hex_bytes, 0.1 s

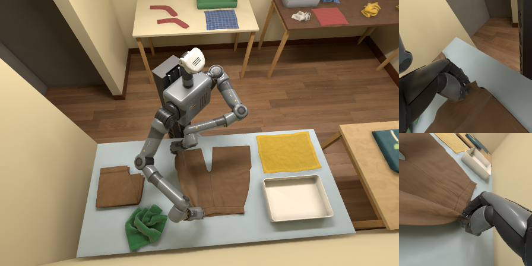R -20 1263 115, 0 100 0, 100 0 6, 2, tips 18 42 121, 25 60 124, 6 61 124, -13 56 121. L -155 1222 517, 0 100 0, 100 0 -9, 0, tips 17 -43 121, 25 -58 124, 6 -59 124, -13 -53 121. Base. Camera 1329, 0 88 47, 100 0 0

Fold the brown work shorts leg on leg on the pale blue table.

8018427B9800800800FFF800800800800800800800800800800800800814879773800800800FFF800800800800800800800800800800800800800800800
